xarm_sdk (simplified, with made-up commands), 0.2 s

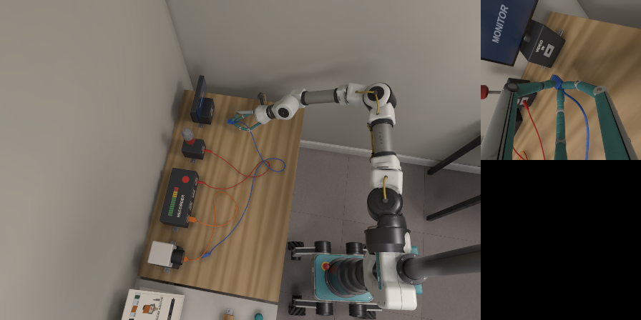R 562 -655 63, 75 -7 -66, -65 9 -75, 11, tips 0 -18 200, 7 4 200, -8 4 201. Camera 454 59 1619, 5 -32 -95, -100 -4 -4
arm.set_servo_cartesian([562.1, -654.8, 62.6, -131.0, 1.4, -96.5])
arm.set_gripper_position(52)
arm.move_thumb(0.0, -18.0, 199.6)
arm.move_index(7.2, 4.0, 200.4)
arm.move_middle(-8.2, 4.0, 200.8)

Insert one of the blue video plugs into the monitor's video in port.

arm.set_servo_cartesian([593.5, -695.5, 54.8, -130.5, 1.1, -96.7])
arm.set_gripper_position(0)
arm.move_thumb(0.0, -18.2, 199.7)
arm.move_index(0.6, 2.3, 198.0)
arm.move_middle(-2.7, 3.2, 198.9)
